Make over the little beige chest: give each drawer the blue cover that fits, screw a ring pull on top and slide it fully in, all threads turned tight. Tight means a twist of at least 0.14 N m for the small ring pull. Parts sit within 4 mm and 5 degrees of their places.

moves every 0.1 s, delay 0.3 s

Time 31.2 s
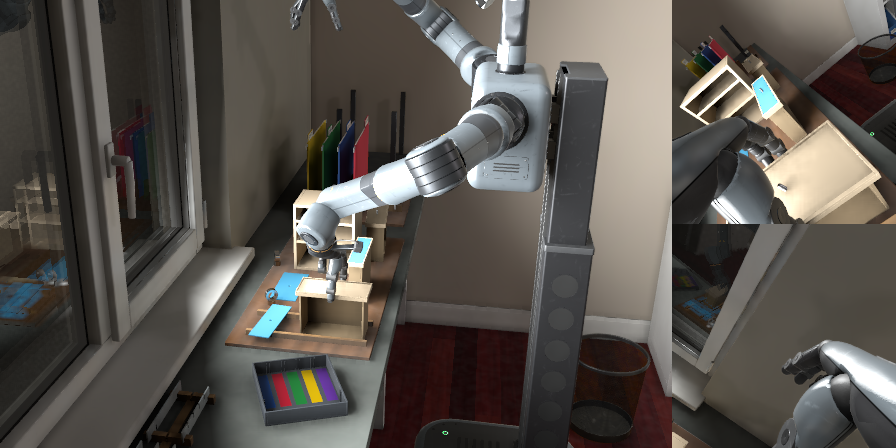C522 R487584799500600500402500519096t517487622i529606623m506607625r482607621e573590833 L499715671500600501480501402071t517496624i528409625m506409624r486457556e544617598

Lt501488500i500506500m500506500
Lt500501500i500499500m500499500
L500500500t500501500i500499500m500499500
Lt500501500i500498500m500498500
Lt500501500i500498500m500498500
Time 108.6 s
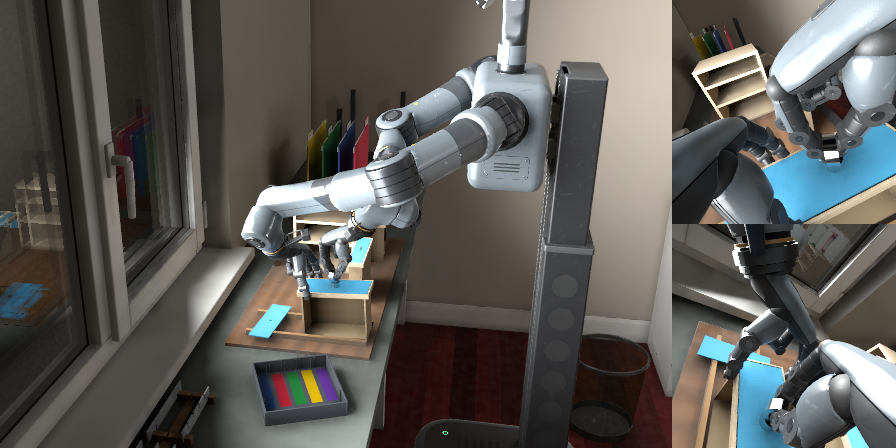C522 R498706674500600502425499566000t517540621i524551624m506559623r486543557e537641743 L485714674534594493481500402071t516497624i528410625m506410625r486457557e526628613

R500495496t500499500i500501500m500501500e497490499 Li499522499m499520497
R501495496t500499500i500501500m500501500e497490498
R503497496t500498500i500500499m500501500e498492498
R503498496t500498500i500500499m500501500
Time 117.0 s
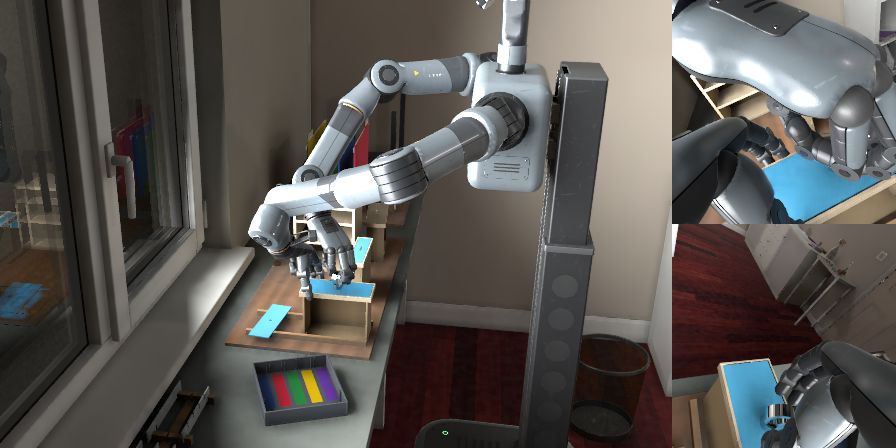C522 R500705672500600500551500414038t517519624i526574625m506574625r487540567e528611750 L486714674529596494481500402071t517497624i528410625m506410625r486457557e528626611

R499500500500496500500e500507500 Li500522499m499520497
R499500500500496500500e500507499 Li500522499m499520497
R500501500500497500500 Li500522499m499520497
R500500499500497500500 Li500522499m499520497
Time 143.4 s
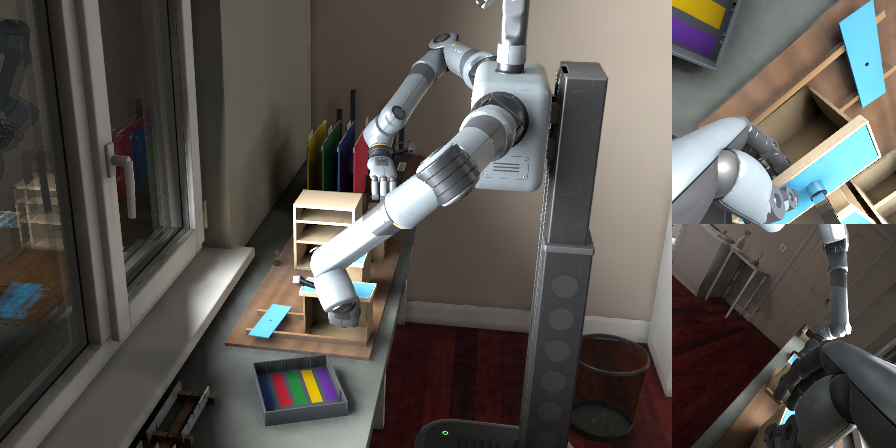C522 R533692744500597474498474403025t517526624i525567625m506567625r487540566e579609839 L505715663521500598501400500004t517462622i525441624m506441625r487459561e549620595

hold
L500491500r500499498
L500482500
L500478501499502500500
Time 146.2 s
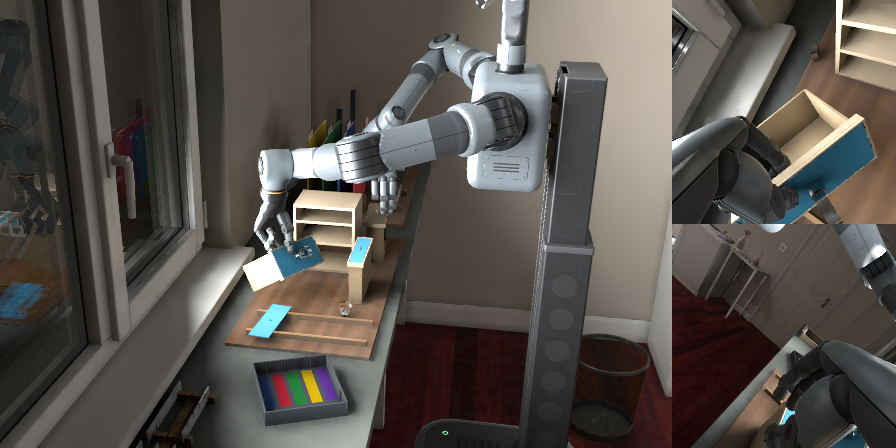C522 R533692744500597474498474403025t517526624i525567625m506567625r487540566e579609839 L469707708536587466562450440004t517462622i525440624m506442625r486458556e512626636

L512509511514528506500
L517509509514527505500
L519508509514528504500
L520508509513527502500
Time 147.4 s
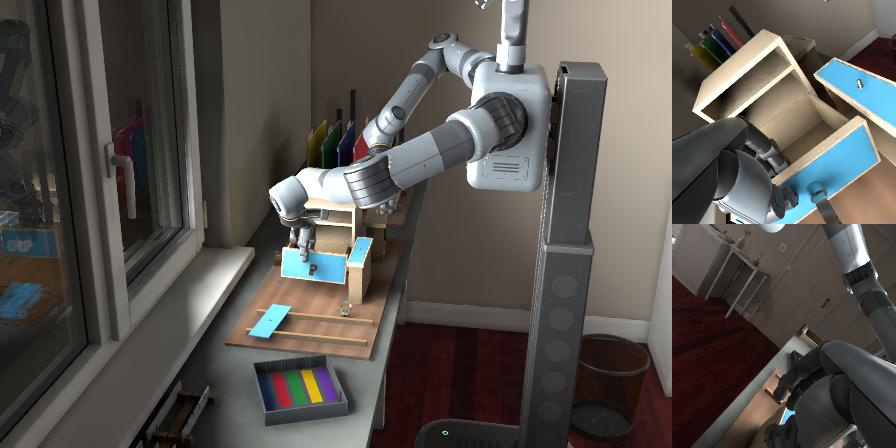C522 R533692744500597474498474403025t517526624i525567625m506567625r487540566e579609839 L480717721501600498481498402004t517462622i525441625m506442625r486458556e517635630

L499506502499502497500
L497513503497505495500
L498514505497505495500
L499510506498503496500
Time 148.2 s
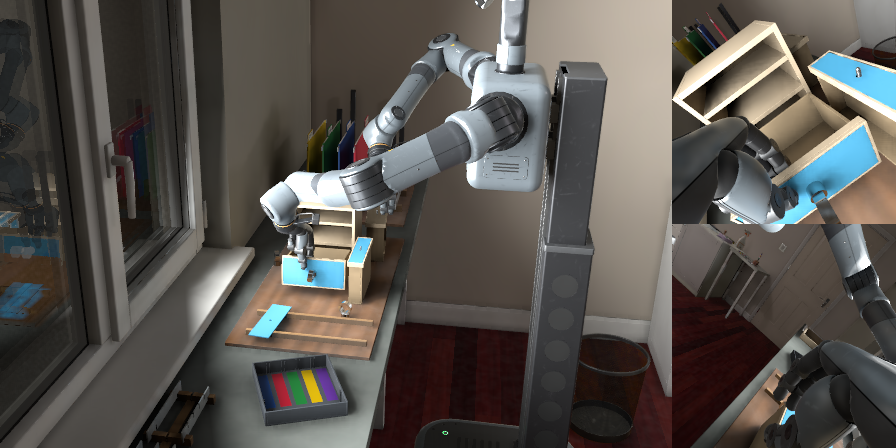C522 R533692744500597474498474403025t517526624i525567625m506567625r487540566e579609839 L480723724508599494475496403004t517462622i525441625m506442625r486458556e515639638

hold
hold
L500499500
hold
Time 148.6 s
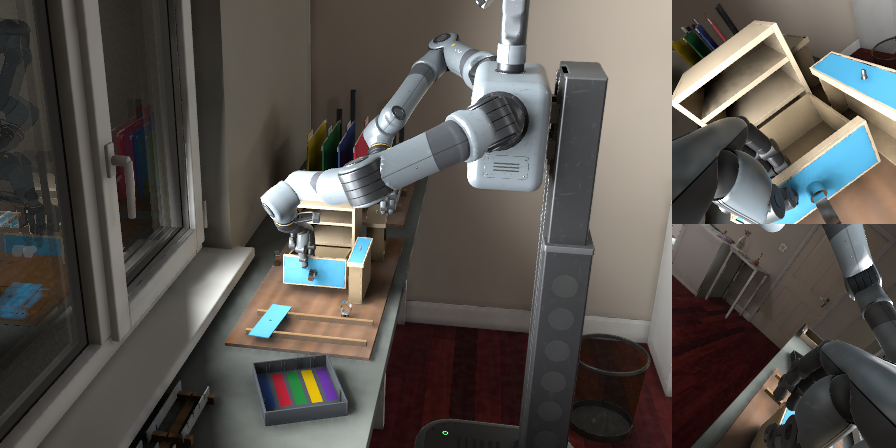C522 R533692744500597474498474403025t517526624i525567625m506567625r487540566e579609839 L480723725508599493474496403004t517462622i525441625m506442625r486458556e514639640

hold
hold
Lt504469484i498521490
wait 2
L501499502
L502498504
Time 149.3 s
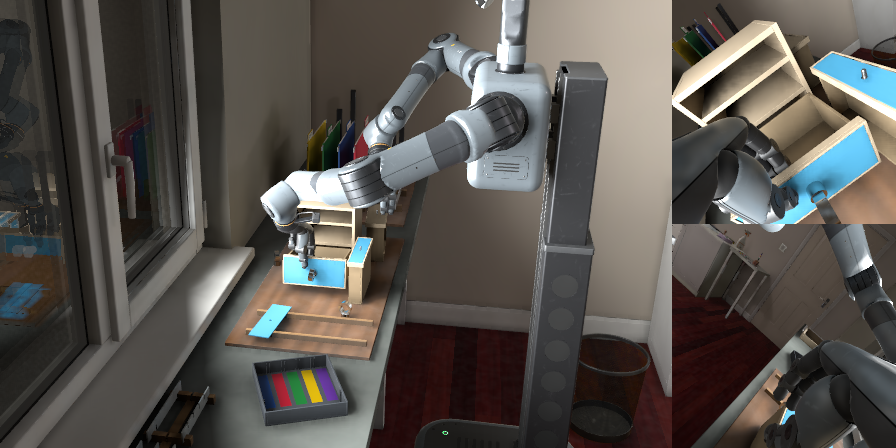C522 R533692744500597474498474403025t517526624i525567625m506567625r487540566e579609839 L480723725508599493474496403004t517462622i525441625m506442625r486458556e514639640

L501499505
L501499505
L501499504
L501498504501499499500
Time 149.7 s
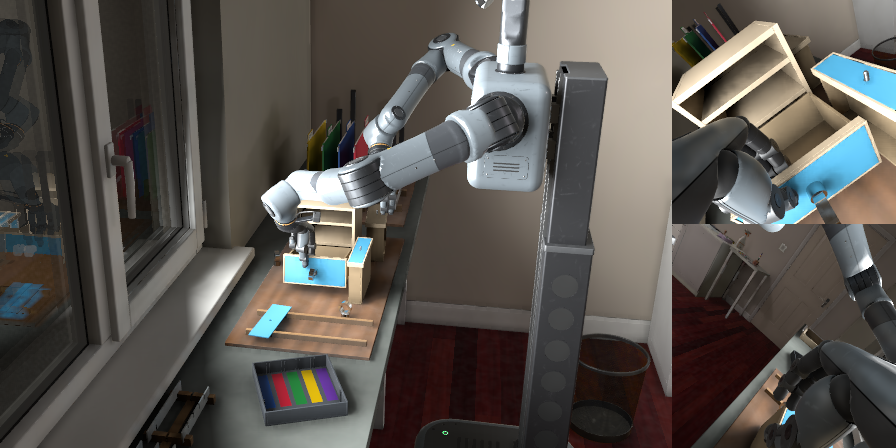C522 R533692744500597474498474403025t517526624i525567625m506567625r487540566e579609839 L480723727508599493475496403004t517462622i525441625m506442625r486458556e514639641

L501498504502499499500
L501499504
L501500503502500500500
L501501503503500500500
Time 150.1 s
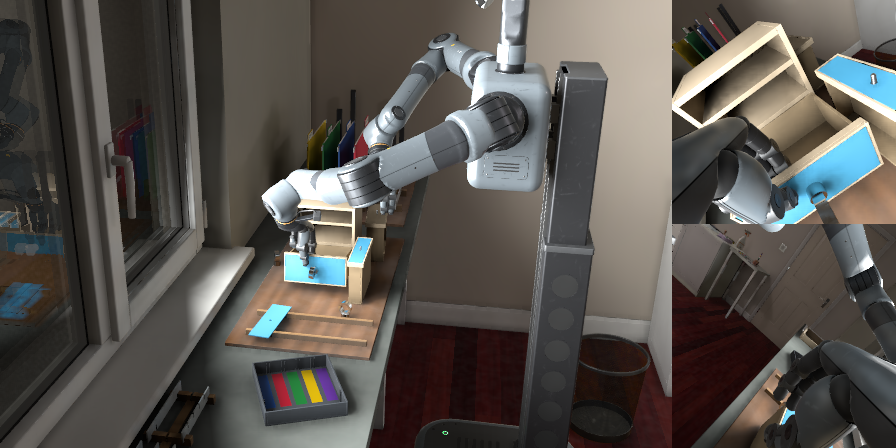C522 R533692744500597474498474403025t517526624i525567625m506567625r487540566e579609839 L481723729509599495475497403004t516462622i525441625m506441625r486458556e514639642

L501501503503500499500
L501501503502500499500
L501501504502500499500
L501501504502500500500
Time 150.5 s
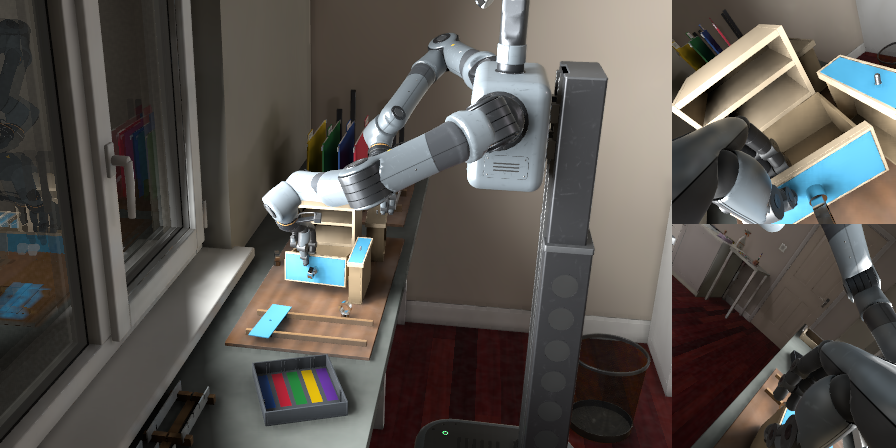C522 R533692744500597474498474403025t517526624i525567625m506567625r487540566e579609839 L481724730509600498475500403004t516462622i525442624m506441625r486458556e514640642

Lt507469484i498519491m500520488
L501500501
hold
L501499501
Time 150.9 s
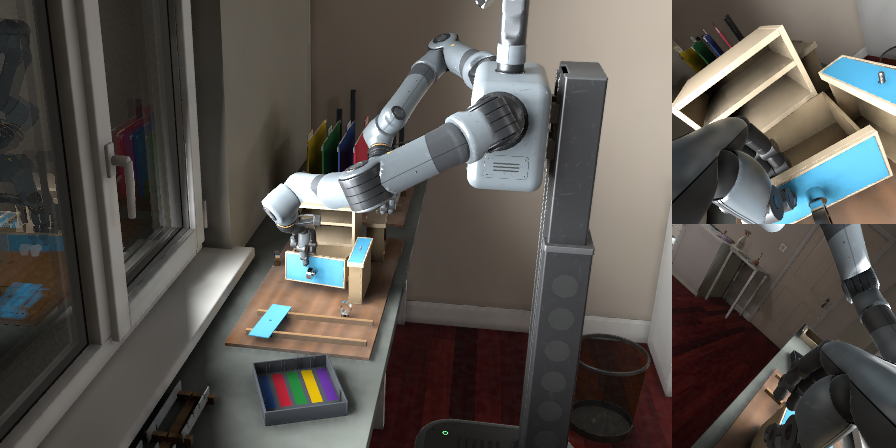C522 R533692744500597474498474403025t517526624i525567625m506567625r487540566e579609839 L481724731509600500475502403004t515462622i524442624m506441625r486458556e514642642

L501499502501499499500
L502500506502499499500
L503502511
L503501514502500500500t509468484i499517492m500521488
L503500515502500500500
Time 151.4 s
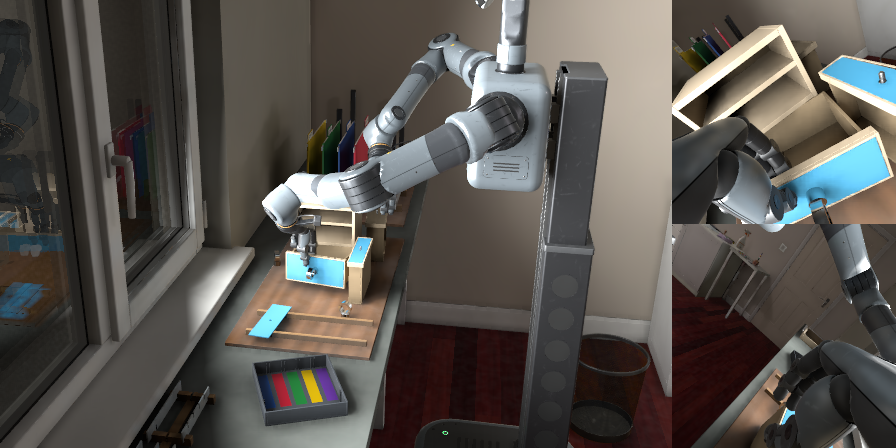C522 R533692744500597474498474403025t517526624i525567625m506567625r487540566e579609839 L481725732510600501475503403005t515463622i524443624m506441625r486458556e515643643

L504500515502500499500
L504499514502499500500t511466484i499514494
L503499509
hold
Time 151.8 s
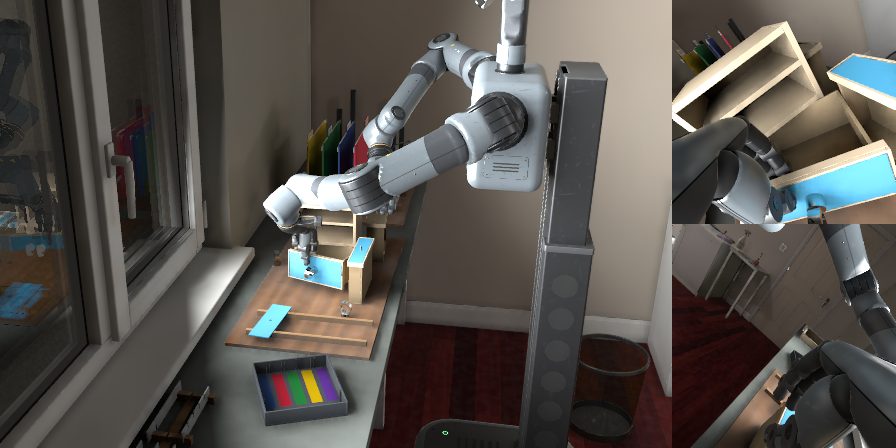C522 R532692744500597474498474403025t517526624i525567625m506567625r487540566e579609839 L482726737510599503475506403005t513464623i524445623m506440625r486458556e514645647

Lt513465483
hold
L500499501t510473489i499510496m500517491
Lt503490497i500503498m500506497
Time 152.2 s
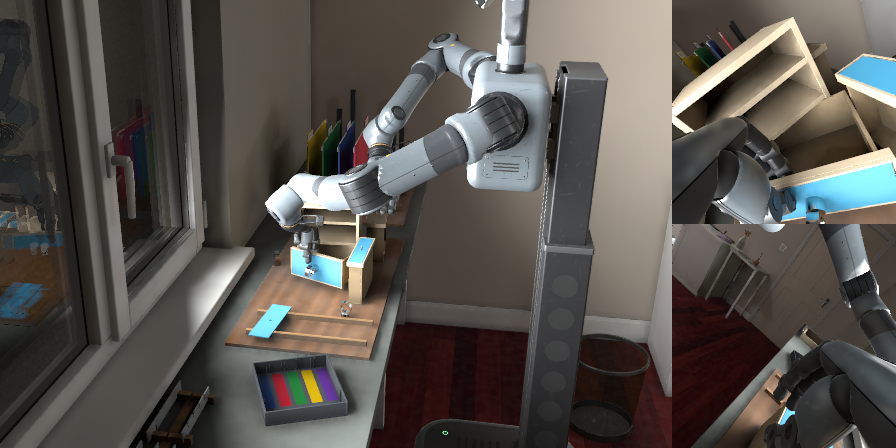C522 R533692744500597474498474403025t517526624i525567625m506567625r487540566e579609839 L483726740510599504475507403005t513464623i524446623m506440625r486458556e514645648

Lt499500500i500499500m500499500
Lt500501500i500499500m500499500
L500499500500500500500t500502500i500499500m500498500
Li500498500
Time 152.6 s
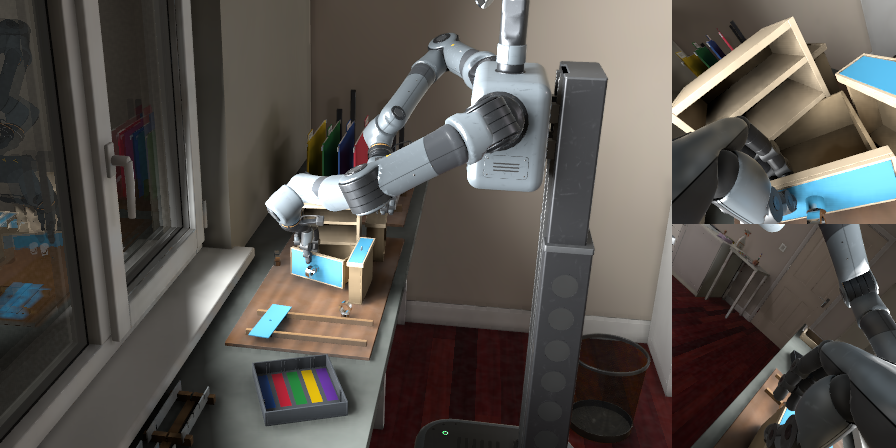C522 R533692744500597474498474403025t517526624i525567625m506567625r487540566e579609839 L483726740510599505475507403007t513465623i524445623m506440626r486458556e514645648

Lt501505499i501494500m500495499r500501502
Lt503506500i501492501r500501505
Lt504505500i501493501m500497499r500500506
Lt503502501r500501506
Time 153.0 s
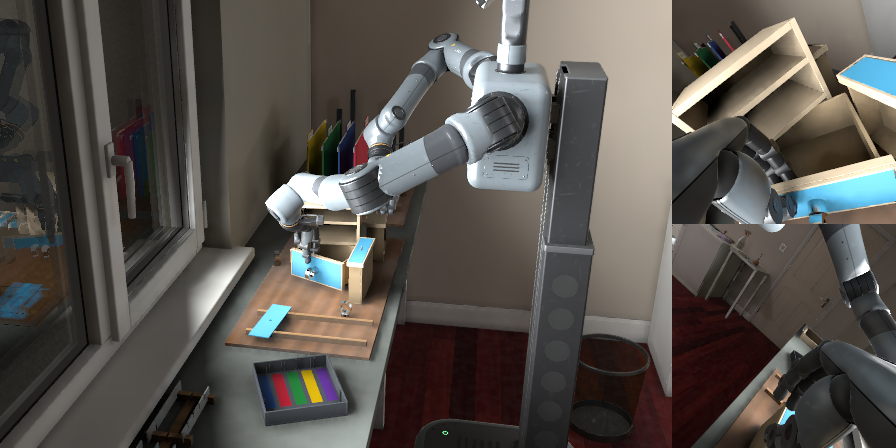C522 R533692744500597474498474403025t517526624i525567625m506567625r487540566e579609839 L483726740510599505475507403011t512468623i524444623m506437626r486458556e514645648

Li500498501r500501505
Lr500501504
Li500499500
hold
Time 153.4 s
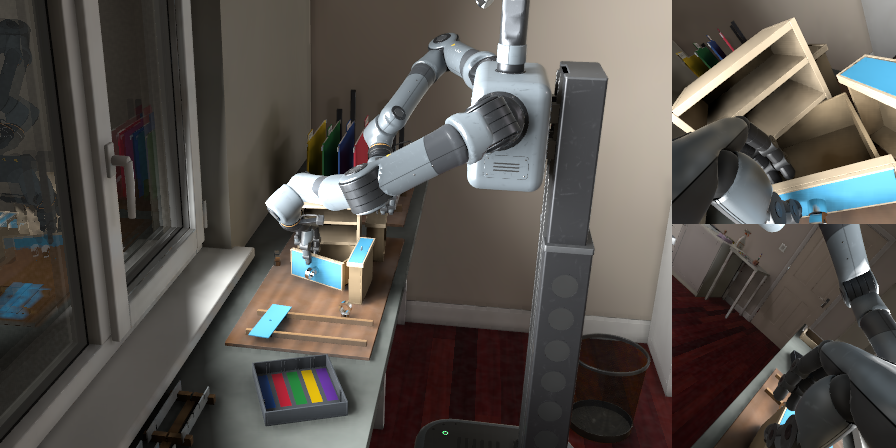C522 R533692744500597474498474403025t517526624i525567625m506567625r487540566e579609839 L483726740510599505475507403023t516473623i525435624m506434625r487459563e514645648

hold
L499489499t501498500i500501500m500501500
L498478498t501491498i500504499m500504499r500500499e496487492
L498475496502500500500t500497500i500502500m500502500r500500501e497486488
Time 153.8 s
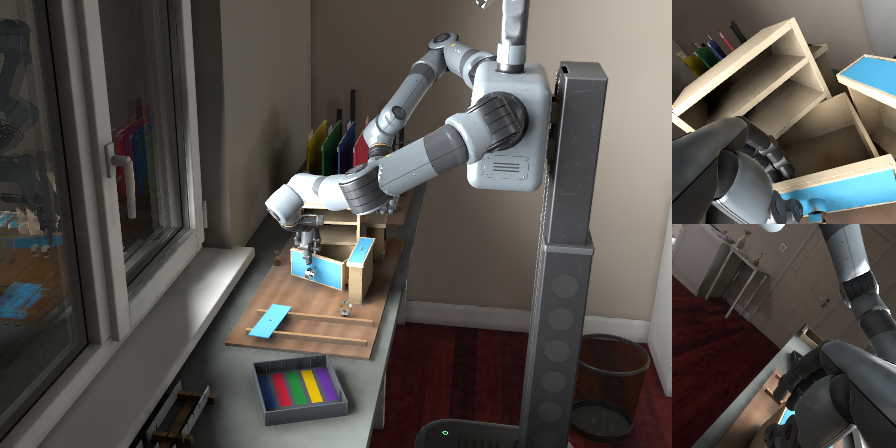C522 R533692744500597474498474403025t517526624i525567625m506567625r487540566e579609839 L483726740510599505475507403023t516473624i525434625m506434625r487459566e514645648

L499479492505499499500t501494498i500503499m500503499r500501500
L498489481511498499500t501487496i499507498m500506497r500500498
L499503470516498498500t500499500i500501500m500501500r500500499
L501516460520497498500t500495499i500502500m500503500r500500498
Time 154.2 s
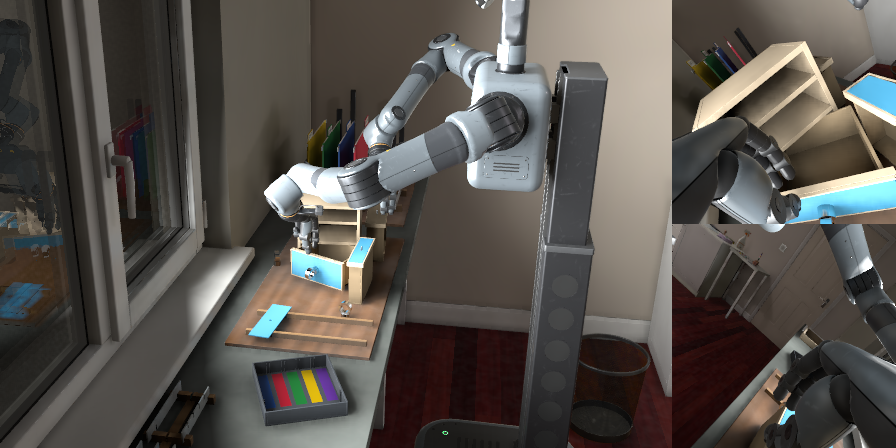C522 R533692744500597474498474403025t517526624i525567625m506567625r487540566e579609839 L482716738510599508476511404015t517468623i525437624m506436624r487460567e514641643

L503524458522497498500t499509503i500496502m500497502r500500502
L505530465522497498500i500497501
L506532476521497498500e528535500
L507529489515497499500e518525507
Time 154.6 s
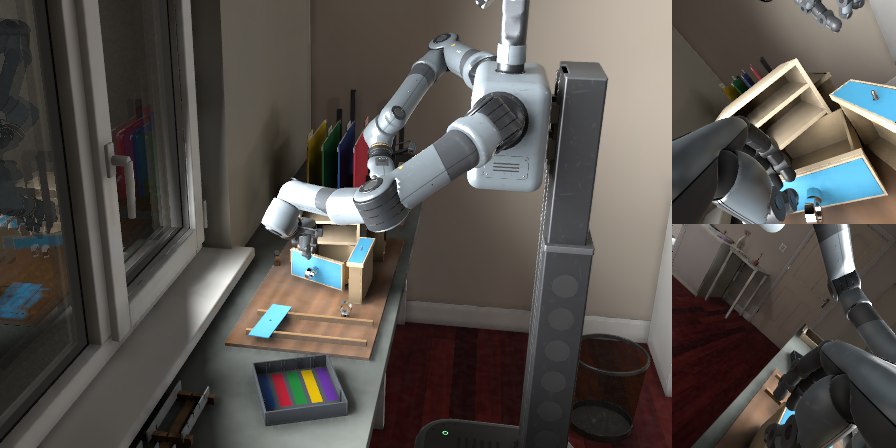C522 R533692744500597474498474403025t517526624i525567625m506567625r487540566e579609839 L482721724512593536480538409007t517463622i525439624m506439624r487460565e526651628

L506523497507498500500
L503512500502500500500
hold
hold
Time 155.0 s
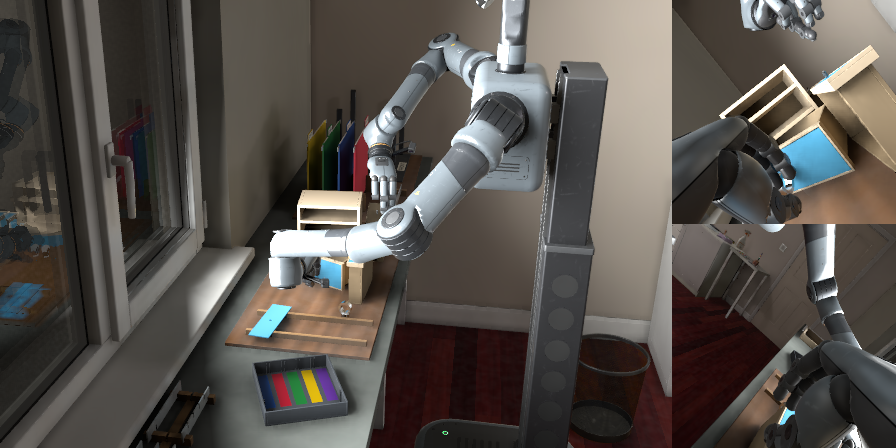C522 R533692744500597474498474403025t517526624i525567625m506567625r487540566e579609839 L485733718511582556484557420016t516469624i525437625m506437624r487460567e534663629

hold
R502500509 L496493495t500505500i500495500m500495500
R503500519 L494486491499502500500t500511500i501490500m500489500
R505500528 L496484494497508501500t500516500i501485500m500485500
R507500535 L502485501494515502500t500515500i501485500m500485500
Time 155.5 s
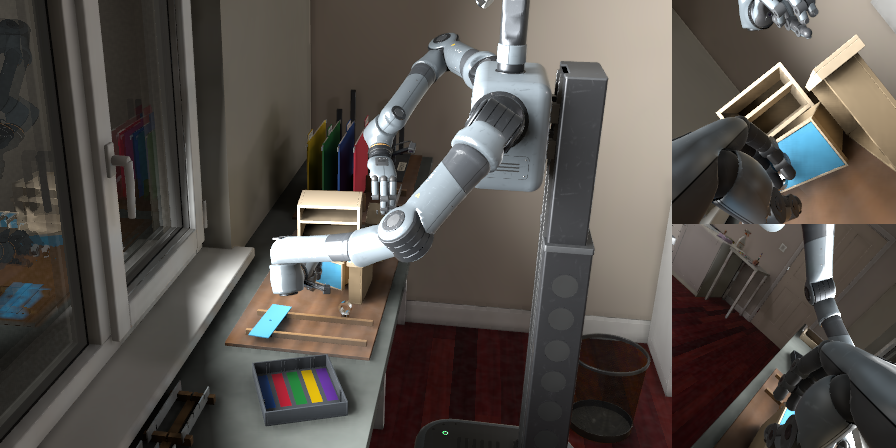C522 R533692744500597474498474403025t517526624i525567625m506567625r487540566e580608839 L485733718512582556484558420016t516469624i525437625m506437624r487460567e534663630

R506500537 L510482509492520503500
R506500535 L518477514492523503500
R505500529 L525473514491525504500e481480507
R504500521 L529471513491525505500e482478506
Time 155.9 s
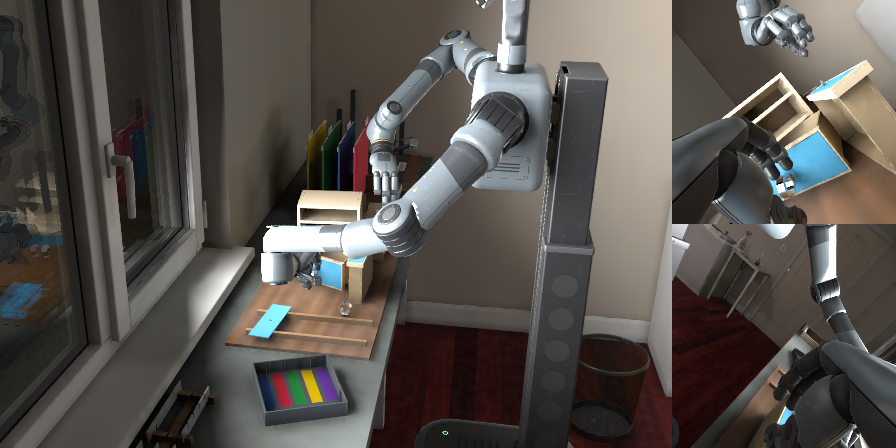C522 R535692757500597474498474403025t517526624i525567625m506567625r487540566e591605841 L485727716518585549470552420050t516486624i527420625m506420625r487460567e528657631

R502500510 L530471511492524506500e485480505
L530470511493525506500e486482508
R500500500 L529472509494525507500e486483511
L529474508495525508500
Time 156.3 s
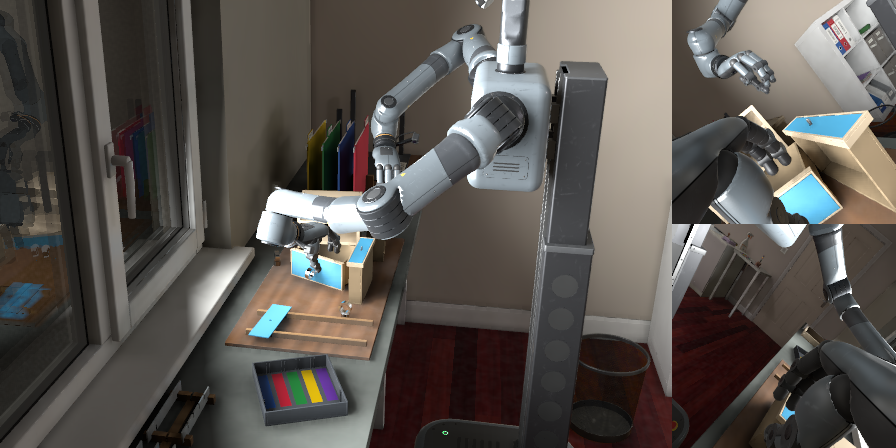C522 R537692769500597474498474403025t517526624i525567625m506567625r487540566e597602841 L496715722526592529439539431055t516489624i527417625m506417624r487460567e521649634

L527478506495526508500
L524483505495528509500
L518493503496528510500
L513501501498527510500
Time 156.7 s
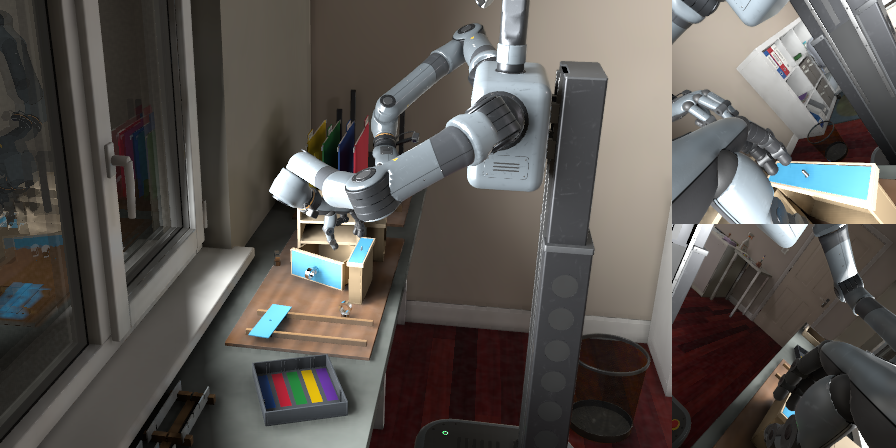C522 R537692769500597474498474403025t517526624i525567625m506567625r487540566e597602841 L509703725523597511413525457055t516489624i527417625m506417624r487460567e516642639

L507510500499526509500e493495521
L502516500500524509500
L502513501500519507500
L504507502500513505500
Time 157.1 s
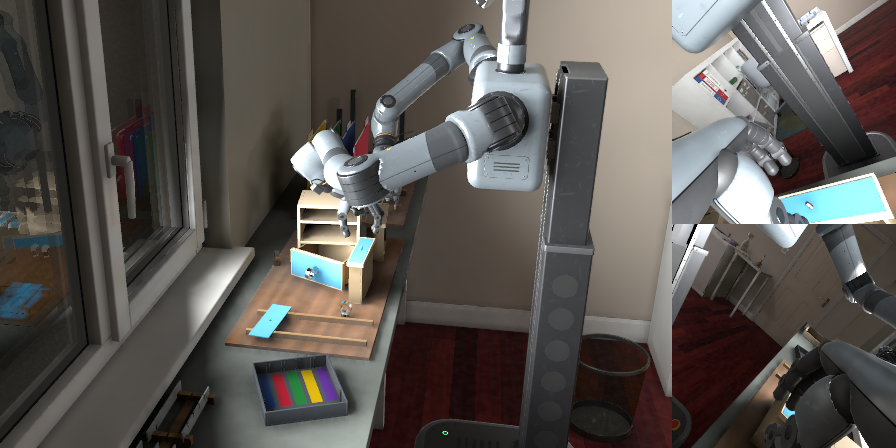C522 R537692769500597474498474403025t517526624i525567625m506567625r487540566e597602841 L516701725510600500401510496055t516489624i527417625m506417624r487460567e512639648

hold
L501500500
L501500499500500500500
hold
